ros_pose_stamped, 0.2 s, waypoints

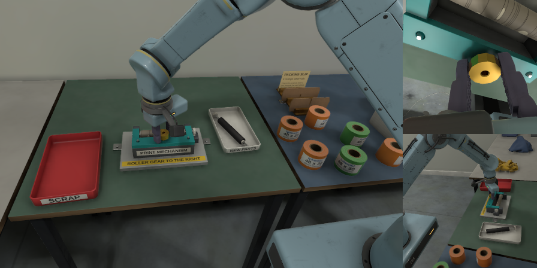R 443 418 77, 0 -1 -100, 58 -81 1, 28. Camera -63 432 510, 75 -18 -64, -18 -98 7
pose: {position: {x: 0.4426, y: 0.4182, z: 0.0765}, orientation: {x: 0.952, y: 0.305, z: -0.001, w: 0.003}}
gripper: {position: 0.0279}

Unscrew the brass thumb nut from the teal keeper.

pose: {position: {x: 0.4383, y: 0.4126, z: 0.0765}, orientation: {x: 0.841, y: 0.540, z: -0.004, w: 0.003}}
gripper: {position: 0.0183}
